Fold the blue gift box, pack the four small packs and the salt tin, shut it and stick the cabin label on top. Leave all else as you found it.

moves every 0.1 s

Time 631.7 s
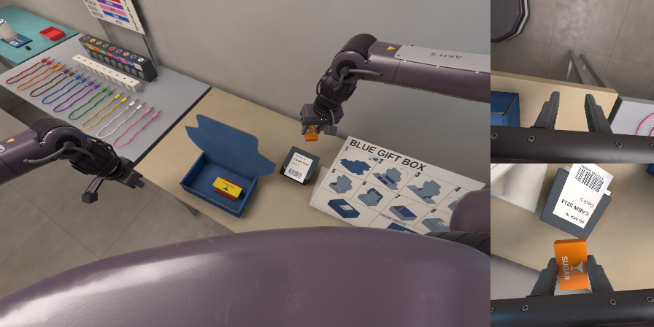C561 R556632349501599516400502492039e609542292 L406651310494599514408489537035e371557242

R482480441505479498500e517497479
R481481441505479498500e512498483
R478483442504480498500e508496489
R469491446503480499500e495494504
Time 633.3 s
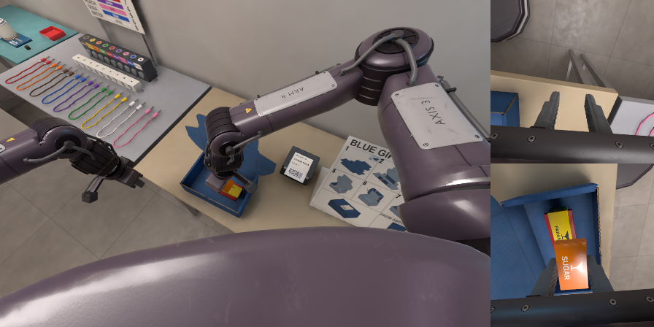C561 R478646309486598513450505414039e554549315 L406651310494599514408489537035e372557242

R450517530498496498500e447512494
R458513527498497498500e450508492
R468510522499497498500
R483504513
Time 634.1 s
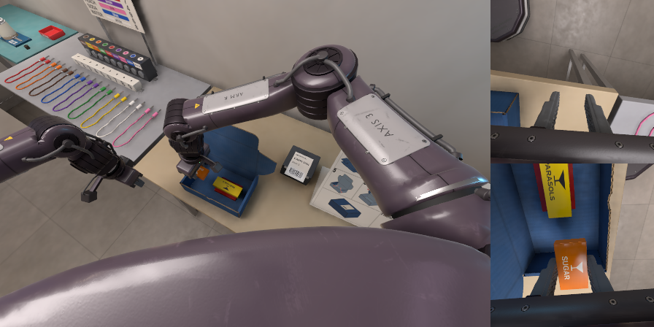C561 R457652322489599509455504411039e533553311 L406649310494599514408489537035e372557242

hold
R501500499
R502500500
R503500500
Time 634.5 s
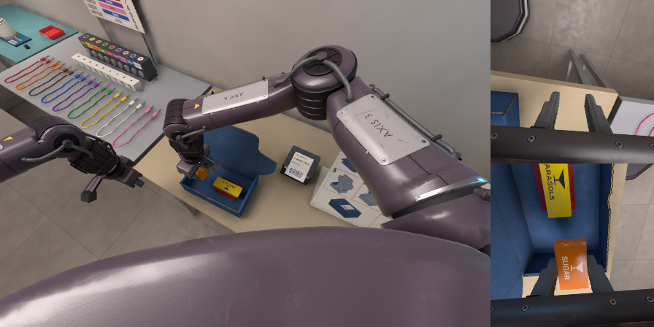C561 R457652322490599509455504411039e533553311 L406650310494599514408489537035e372557242

hold
hold
hold
R506509500499499499500
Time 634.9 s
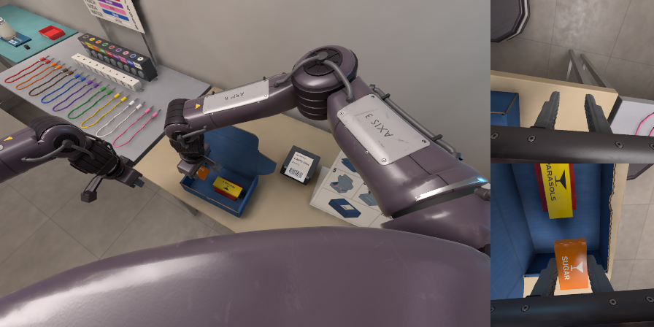C561 R458652322489599509455504411039e533553311 L406650310494599514408489537035e372557242

R510521501498498497500
R508531501497499496500
R505536499496500496500
R503537498496500496500
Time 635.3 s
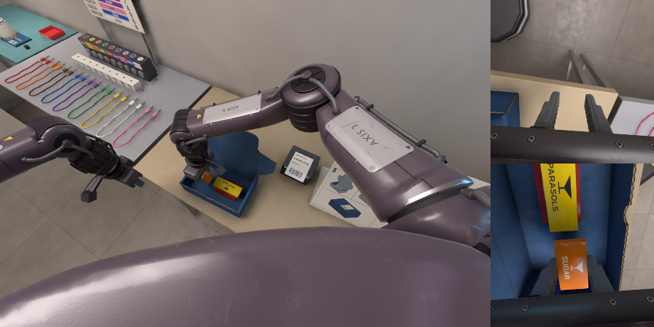C561 R460665322495600504457501410039e529561309 L406650310494599514408489537035e372557242

R502533498497500496500
R502525498498500497500
R502517498499500498511
R502508498
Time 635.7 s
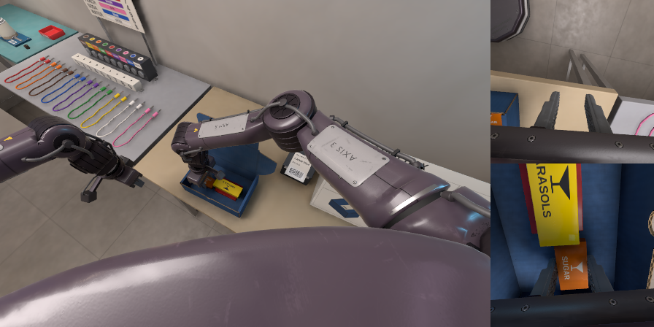C561 R461677322500600500457500410039e523569304 L406650310494599514408489537035e372557242

R502502499
hold
hold
hold
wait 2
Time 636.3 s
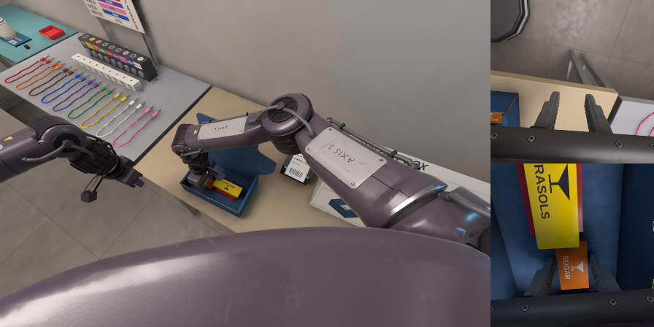C561 R461678322500600500457500410050e522569304 L406650310494599514408489537035e372557242

hold
hold
R503498499
hold
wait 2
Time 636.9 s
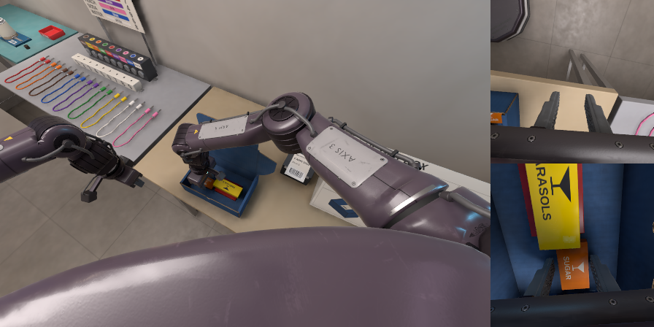C561 R461678322500600500457500410050e522569304 L406650310494599514408489537035e372557242

R500481497501500502500
R499462496503500504500
R502449496505500506500
R508447491506500507500e531468516
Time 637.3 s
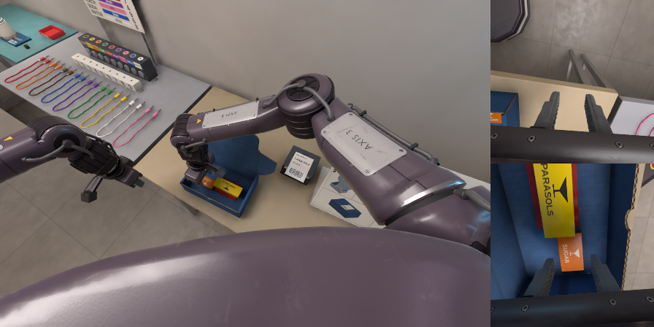C561 R461664321495600505457502410050e531561310 L406650310494599514408489537035e372557242

R524460483504500505500
R541477474502499502532
R551489469
R553495468501499500500e543495503
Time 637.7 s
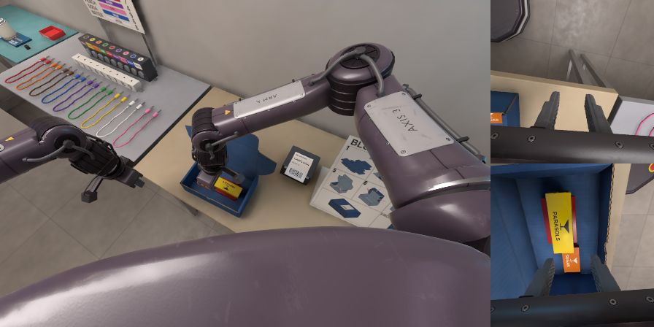C561 R476652312490599509458504409050e550553315 L406650310494599514408489537035e372557243

R553497469e542493501
R553497469
R553496468501500499500
R553497469501499499500
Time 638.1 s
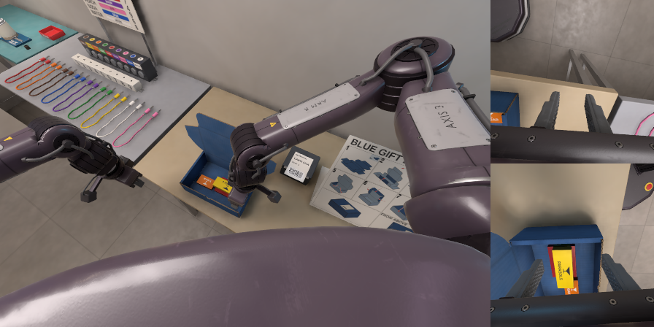C561 R499650298490599511458506409082e569551314 L406650310494599514408489537035e371557242

R546497473e538497492
R537498478e530496490
R521498487500500500500
hold
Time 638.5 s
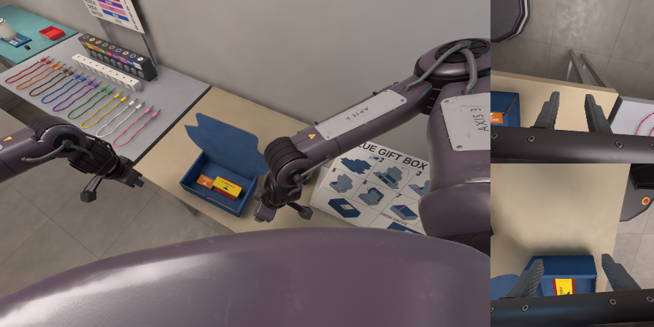C561 R514649290490599512459506409082e582549310 L405649310494599514408489537035e371557243

hold
hold
R501500499
hold
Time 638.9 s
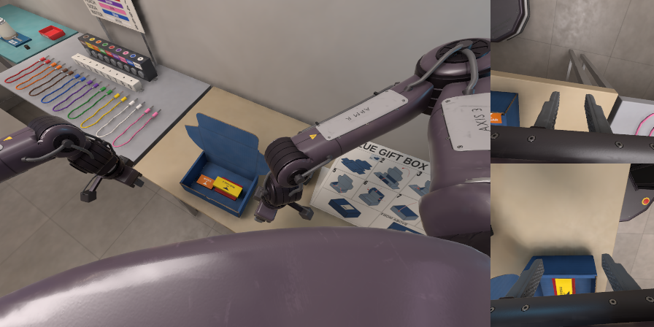C561 R514649290490599512459506409082e582549310 L406650310494599514408489537035e372557242

hold
R502501499
hold
hold
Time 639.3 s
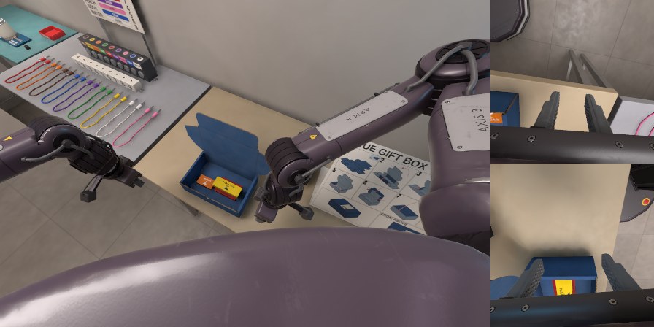C561 R514650290490599511459506409082e582550310 L406649310494599514408489537035e371557243

hold
R501497499 L501497499
R501490499e500490501 L501490499e501491503
R501482499e499482500 L501482499e501483502
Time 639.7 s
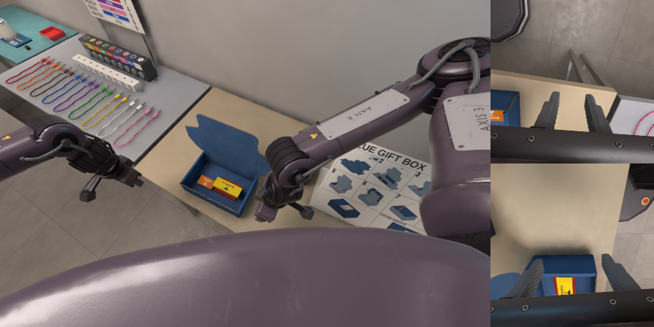C561 R514649290490599512459507409082e582550310 L406649310494599514408489537035e371557242

R501477498e500478500 L501476499e501480502
R501476498e500478500 L501475498e501480502
R501479499e500480500 L502478499e501481503
R501483499e500484500 L501482500e501484503
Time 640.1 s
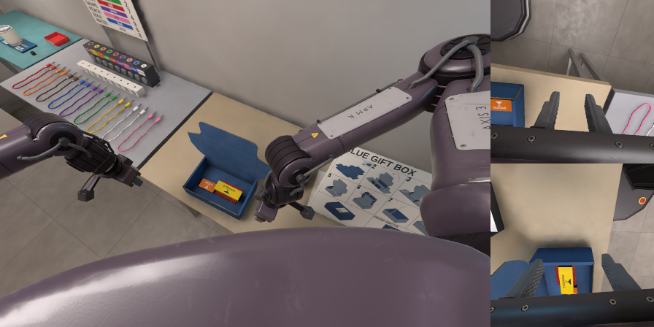C561 R514648290490599512459506409082e582549310 L406647310494599514408489537035e371557242

R501485500e501486500 L501485500e501486503
R501491500e500489500 L501491499e502487504
R502497499
hold
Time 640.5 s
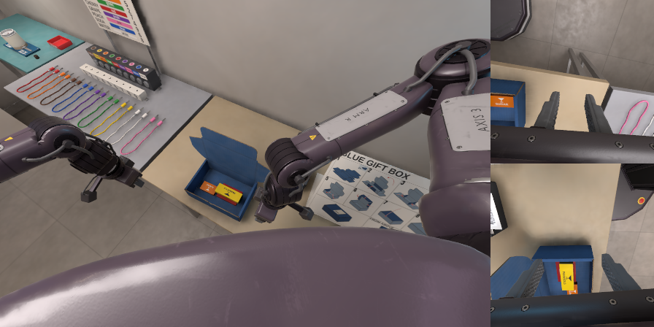C561 R515650289490599511459506409082e582549310 L406650310494599514408489537035e371556243

hold
hold
hold
B500503497
B500510489
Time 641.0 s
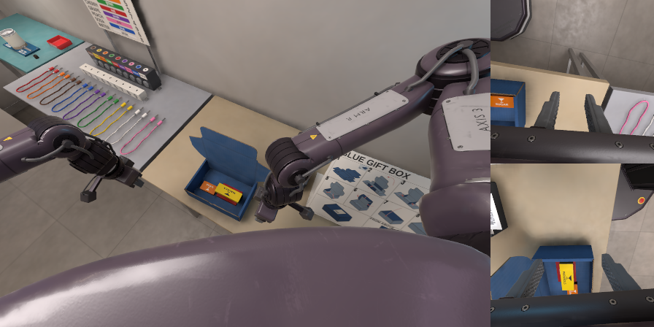C561 R515649290490599511459506409082e582549310 L406650310494599514408489537035e371556243

B499519478
B499528469
B499536461
B500543453
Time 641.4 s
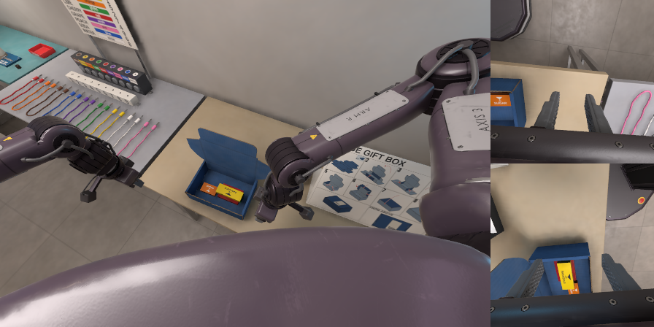C561 R514650289490599511459506409082e580549308 L405649310494599514408489537035e368556244

B500549447
B500553442
B500555439
B501555438
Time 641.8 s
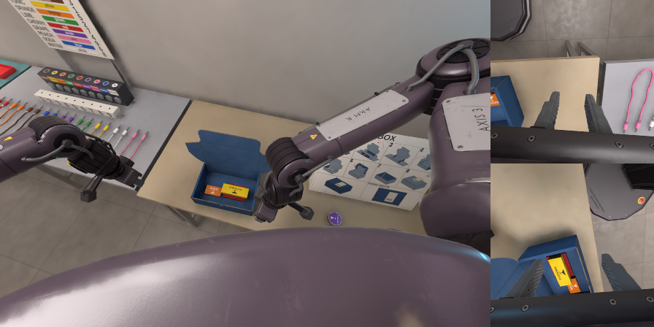C561 R514649290490599512459506409082e581549308 L406650311494599514408489537035e369557245

B501555439
B501553441
B500550445
B500545450
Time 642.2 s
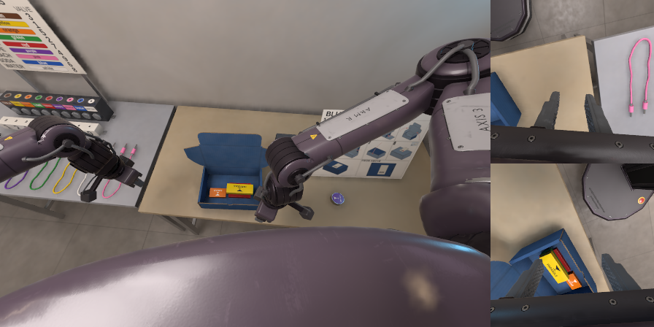C561 R515649290490599512459506409082e583549310 L406650311494599514408489537035e372557243

B500539457
B499532465
B499523474
B500514483
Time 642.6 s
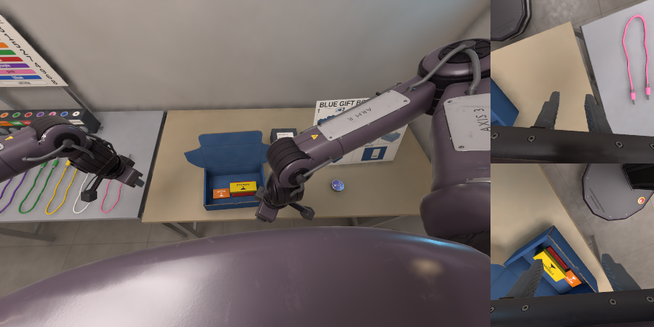C561 R515649290490599512459507409082e584549310 L406650311494599514408489537035e373557243

L503498499 B500506493
hold
hold
hold
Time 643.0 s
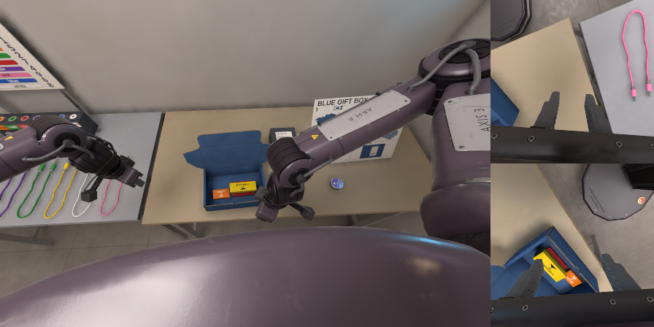C561 R515649290490599511459506409082e583549310 L406649310494599514408489537035e372556243

hold
hold
hold
hold
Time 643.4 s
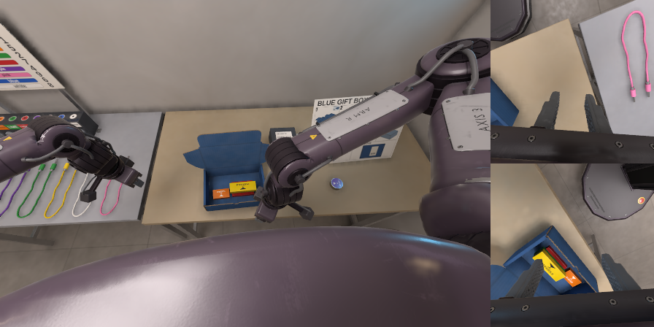C561 R515649290490599512459506409082e582549310 L406650310494599514408489537035e372556242

hold
R519505506500497499500
R537511513500495498500
R550514518500494498500e557505467
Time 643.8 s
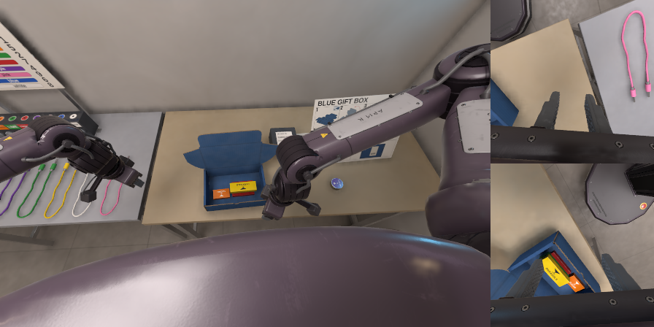C561 R520651292491599511462507408082e592549306 L406650310494599514408489537035e372556242

R556516521500492497500e558509458 Le501500503
R557516521500492496500e552513454
R557517521500492496500e541508456
R557518521499491496500e533508458
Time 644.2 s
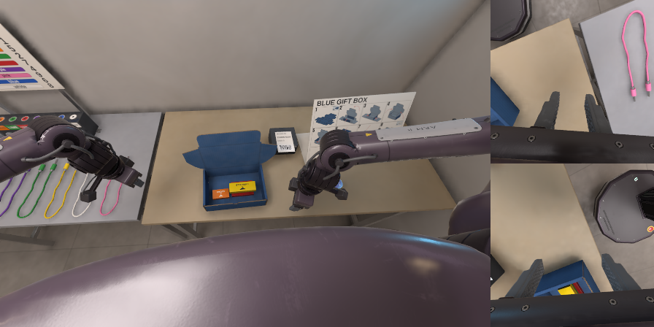C561 R543658301494599510472508404082e614554286 L405649310494599514408489537035e371557243

R556516522500491496500e525503464
R556516522500492496500e516500473
R556517522500492497500e511502478
R557517522500492497500e507504483
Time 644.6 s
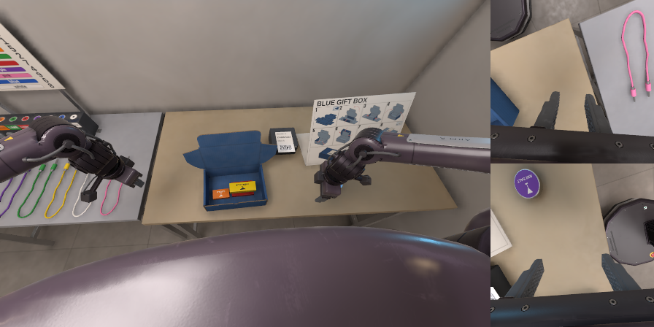C561 R571667313499600508487508401082e623555273 L405650311494599514408489537035e371556243

R557516521500491496500e504503490 L500499499
R555516521500491496500e500501499
R551518520499491497500
R537521514496494500500
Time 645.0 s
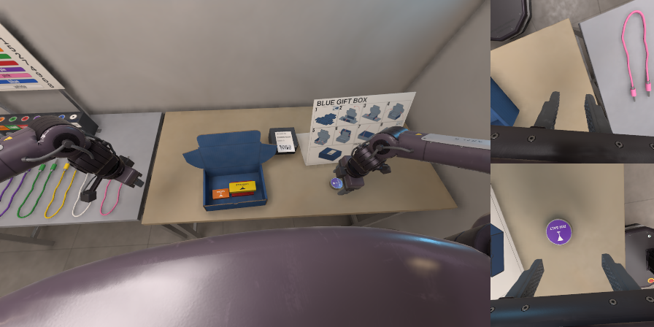C561 R592674322502600507499507400082e623556271 L405649311494599514408489537035e371556243

R521521506493498503500
R508513502
R502503500
R500499498500500500500
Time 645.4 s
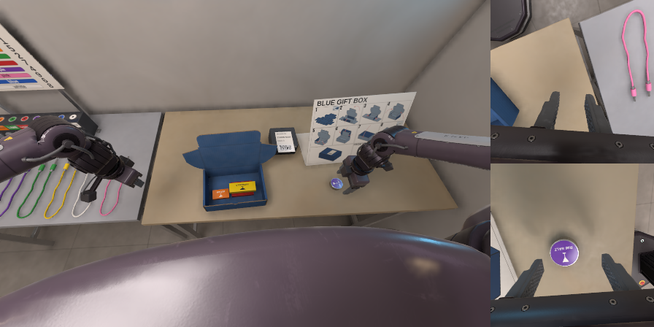C561 R601681324500600500503500400082e621558275 L405650310494599514408489537035e371556242

hold
hold
hold
hold
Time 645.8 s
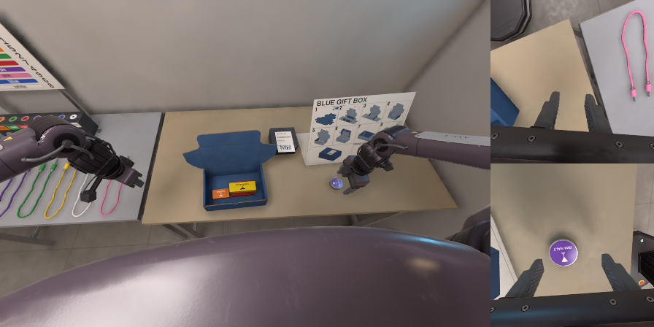C561 R601681325499600500503500400082e621558276 L405649310494599514408489537035e371556243

R499499500
R497499500
hold
hold
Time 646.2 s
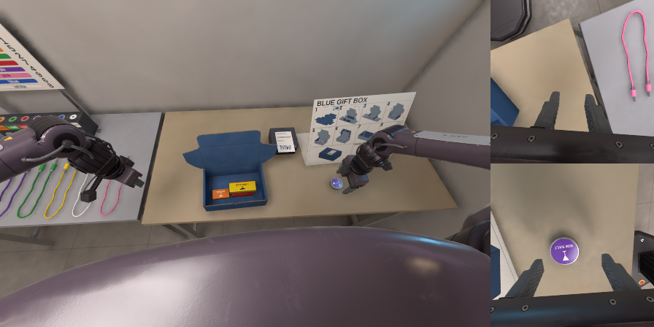C561 R600681325500600500503500400082e621558276 L405650310494599514408489537035e371556242

R500500499
R500508503
R499516507500500499500
R499522507
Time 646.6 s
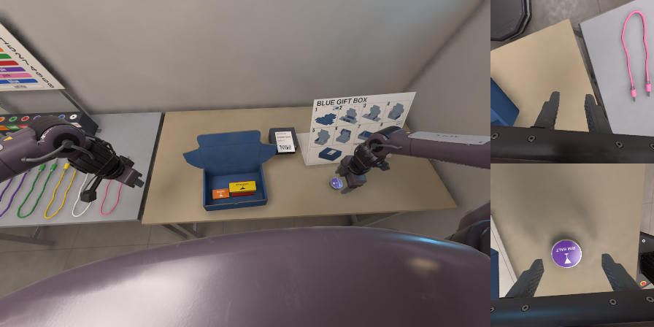C561 R600685327500600500503500400082e618560279 L405649311494599514408489537035e371556243

R499525505
R500521501500500500500
R500514499
R500506498
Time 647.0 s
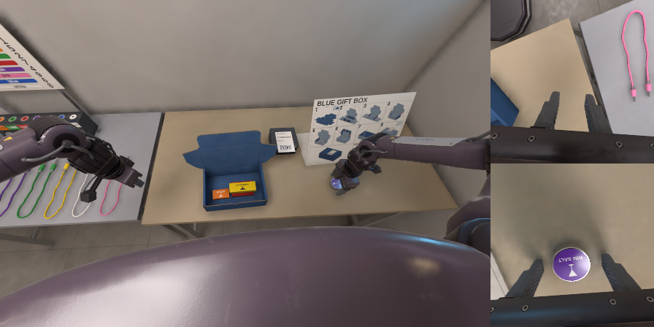C561 R600694328500600500503500400082e614565283 L405650310494599514408489537035e371556242

hold
R500499499
R500499500500500500460
R500499500500500500460
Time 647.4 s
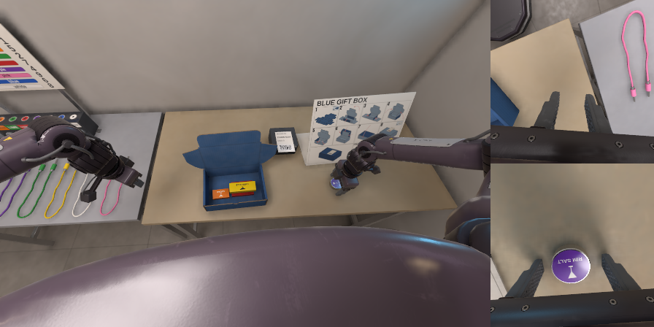C561 R600695328500600500503500400082e614566284 L405650310494599514408489537035e371556242

R500499499500500500460
R500499499500500500460
R500499499500500500460
R500499499500500500460
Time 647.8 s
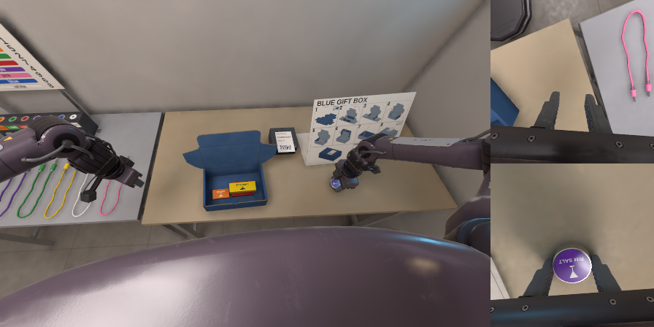C561 R600695328500600500503500400051e614566284 L405650310494599514408489537035e371556242

R500499498500500500490
R500499499500500500490
R500500499500500500490
hold
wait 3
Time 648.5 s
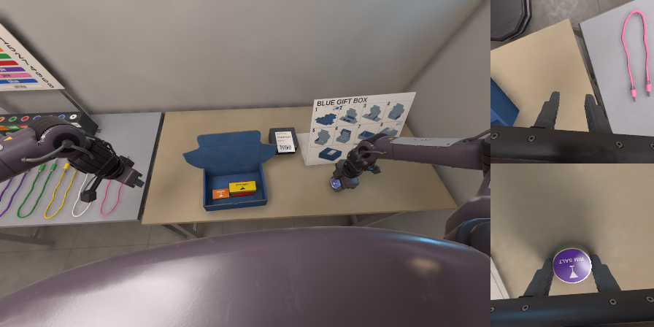C561 R600695328500600500503500400051e614566284 L405650310494599514408489537035e371556242

R494480499502500499500
R486463499504500498500
R467463497505499499500
R447472494504498501500
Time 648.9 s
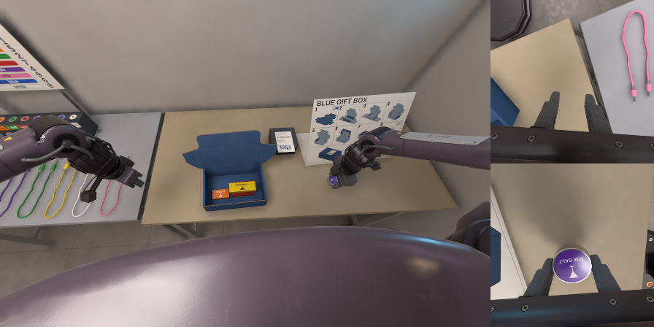C561 R589682327501600506504505400051e618560279 L405649310494599514408489537035e370556243

R437478495503499502500
R435482495502499502500
R435484494502498502500
R436484494503498502500e480502526
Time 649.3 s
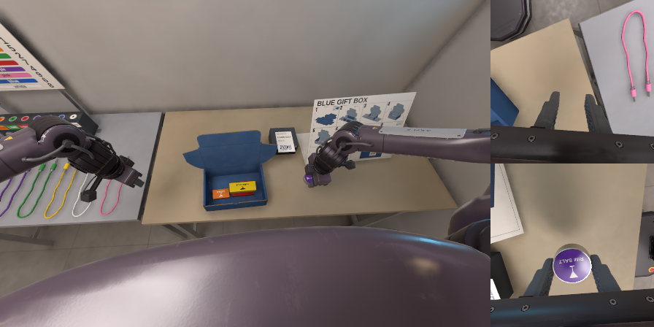C561 R561674325498600509505510401051e615561284 L405650310494599514408489537035e371556242

R436484493503499502500
R436485493503499502500
R435490493501498502500
R435494493
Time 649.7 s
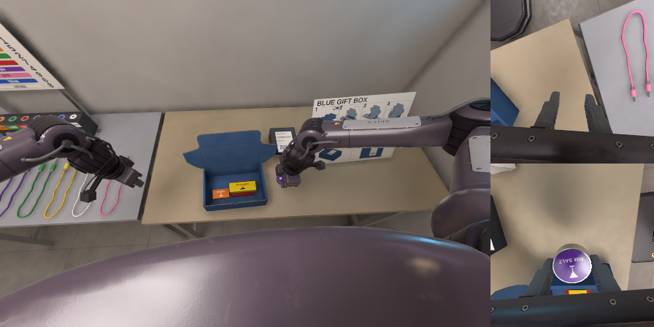C561 R532669322495599512507512401051e602564297 L405649310494599514408489537035e371556243

R435499493499499501500e449511532
R435502493499499501500e445511528
R435503493499498501500e442513522
R435503492499498502500e442514515
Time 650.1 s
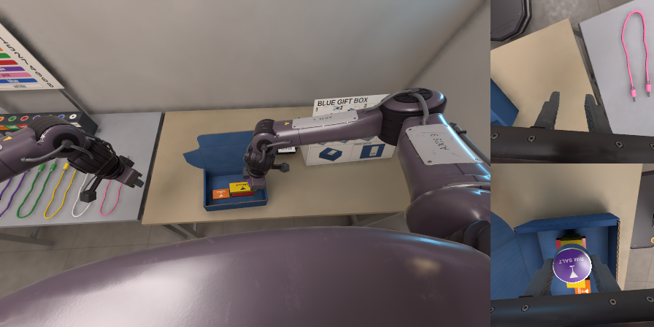C561 R504670319494599510509511401051e579569308 L406649310494599514408489537035e371556242

R436503492499499502500e441512510
R437503493499499502500
R446502494499499501500
R458501495499499501500
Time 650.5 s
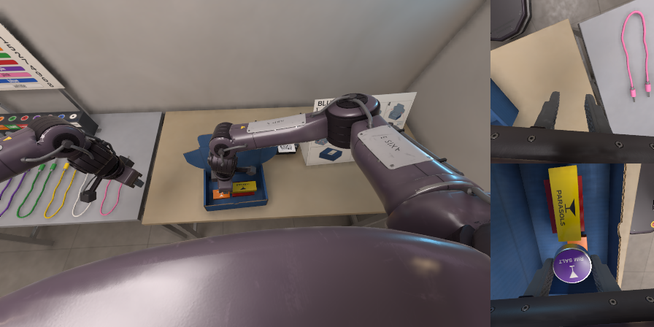C561 R480672317493599508510509401051e555574311 L406650310494599514408489537035e372556242

R478500496
R495499498
hold
hold
